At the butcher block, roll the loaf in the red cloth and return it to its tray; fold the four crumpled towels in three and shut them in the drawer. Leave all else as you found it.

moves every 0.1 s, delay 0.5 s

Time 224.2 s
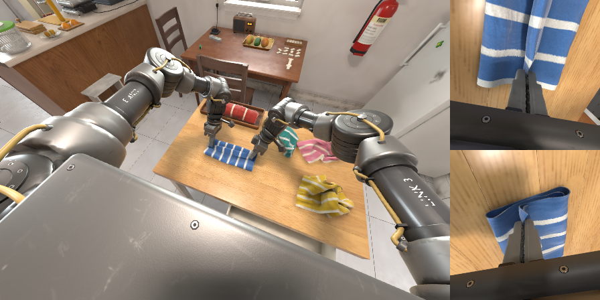C558 R532664343464592483468471410002e578570303 L483664361486593465466462414002e454561354

L501500500500500500497
hold
L500500500500500500506
hold
hold
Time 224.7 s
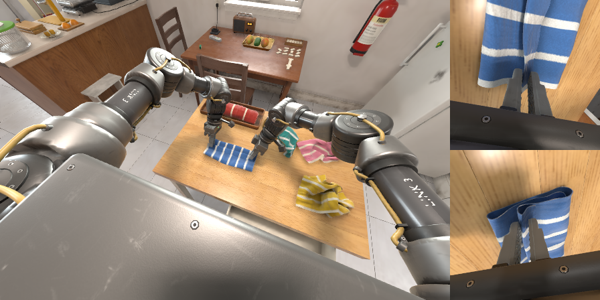C558 R533664343464592483468471410007e579570303 L483664361486593465466462414008e454561354

hold
R500500500500500500508 L500500499500500500508
L500500500
R500501501500500500515 L501500501500500500507
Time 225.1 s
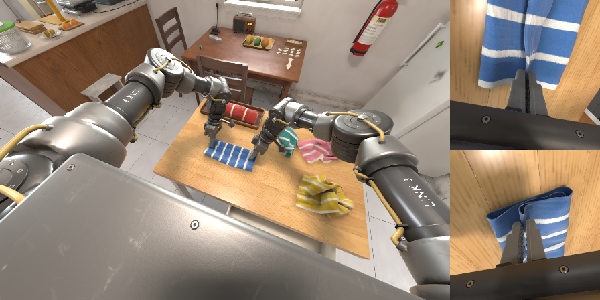C558 R533664343464592483468471410007e578570303 L483664361486593465466462414007e454561354

hold
R501500502 L501500502
R502498503502500499500 L501499503502500499500
R503497506504501499504 L502497505504500498504
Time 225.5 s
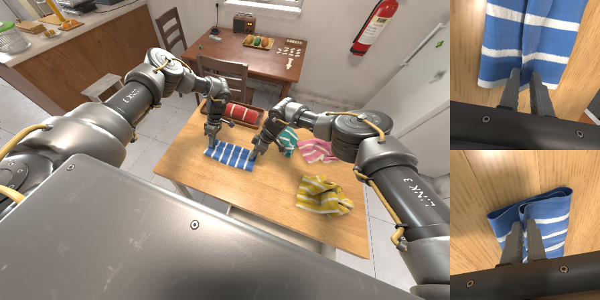C558 R533664343464592483468471410014e578570303 L483664361486593465466462414015e454561354

R503495507505501498500 L503494507505500498500
R504493508505501498500 L504493509505500498500
R505491509504501498500 L504491510505500498500
R506490510505501498504 L504490510505500498504
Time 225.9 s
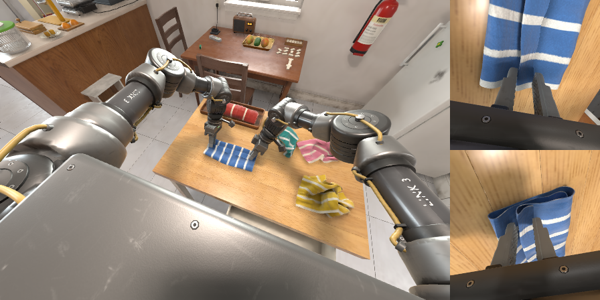C558 R533664344464592483468471410023e578570303 L483664362486593465466462414022e455562354

R504490508505500498500 L503490508505500498500
R503490505505499498500 L502491506505499498500
R503492502505494498500 L500491503504493499500
R503492500506487498505 L500491502504486499505
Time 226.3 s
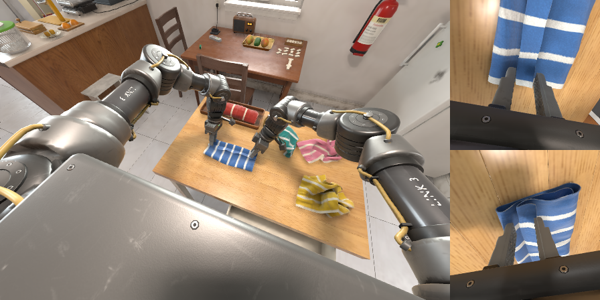C558 R535662347467594490466478408027e581568303 L484662365489595472465470412026e452559354

R502492498507482498500 L499492500504481499500
R502491497507481497500 L498492499503480499500
R502492495507481497500e504484501 L497492498503480499500
R502491495507481497505e504482500 L496492498503480499505
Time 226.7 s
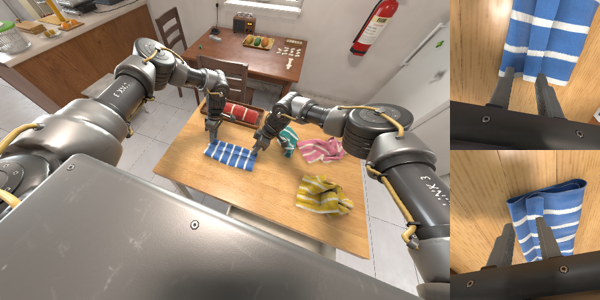C558 R536659349469595495466484407031e583565303 L485659367491597477465476410030e450556355

R502492495507481498500e505485500 L496492497503480499500
R502492495507481498500e505485500 L496492497503480499500
R501494495507482498500 L497493498504481499500
R501494495507482497505 L497495498504481499505
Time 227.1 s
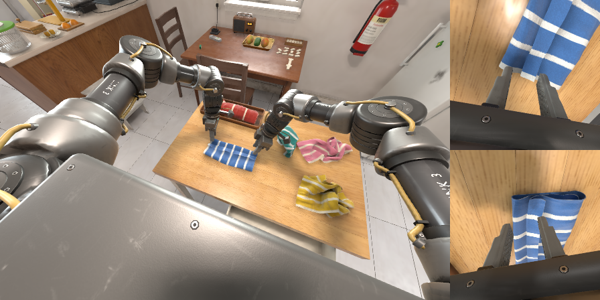C558 R537656349473596497488494401036e585561303 L485655368497598480487480403035e442555355

R500496495507482497500 L496496497503480499500
R499497495507481497500 L497497497503480499500
R499499495506481498500 L498498497501481499500
R499499496505481498503 L499500496500481499504
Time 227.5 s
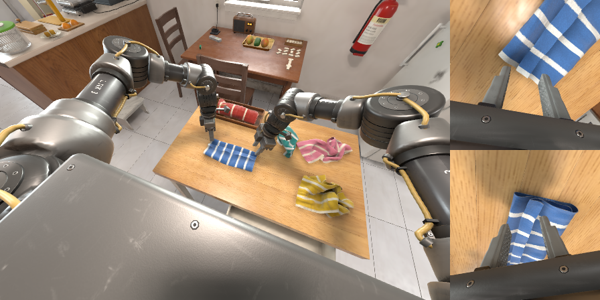C558 R538653347476597500513503401041e587555303 L483653367503599485513484402040e433554355

R499500496504481498500 L498501496498481500500
R498500495504481498500 L498501496498480500500
R498501494504481498500 L498500496498481500500
R498500494504481498504 L498500495498481499503
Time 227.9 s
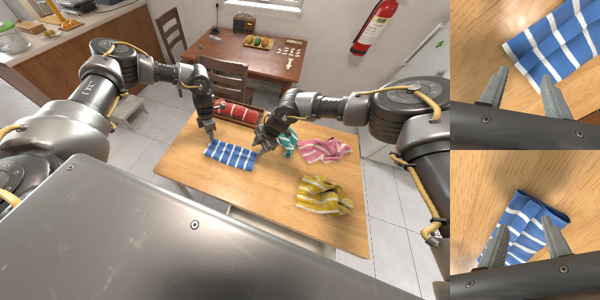C558 R537651345480598504537511408046e588551303 L482651366508599491538489408045e426555354

R498501495504481498500 L498501495498481499500
R498502495504481498500 L498502495498480499500
R498503494504481498500 L499503495498481500500
R498503494504481498504 L499503496498480500504
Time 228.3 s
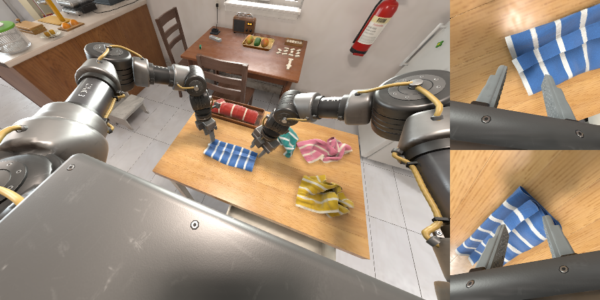C558 R537651343481598505562515423049e587548303 L481651364511599491563486423049e421557353

R497504494504481498500 L499504496498481500500
R498504495504482498500e499501501 L499504495499482499500
R498503496503488498500e500504500 L499503497499488499500
R499501498501495499500e502504500
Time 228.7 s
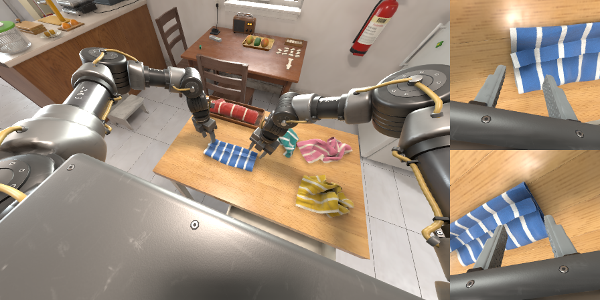C558 R536652341483598505578517440053e586546304 L481652363514599492578484440052e418559352

L500501500
hold
hold
hold
